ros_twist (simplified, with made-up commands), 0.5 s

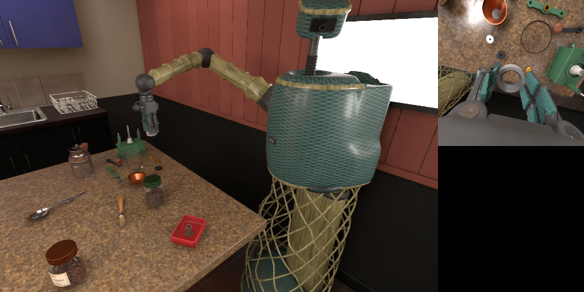R 702 -357 218, -1 1 -100, 36 -93 -1, 52. Base. Camera 730 838 637, -29 -86 -41, -95 32 0

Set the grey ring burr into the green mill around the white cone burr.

twist: {linear: {x: 0.119, y: -0.191, z: 0.023}, angular: {x: 0.00, y: 0.00, z: 0.02}}
gripper: {position: 0.042}
cmd_vel: {linear: {x: 0.000, y: 0.000}, angular: {z: 0.000}}
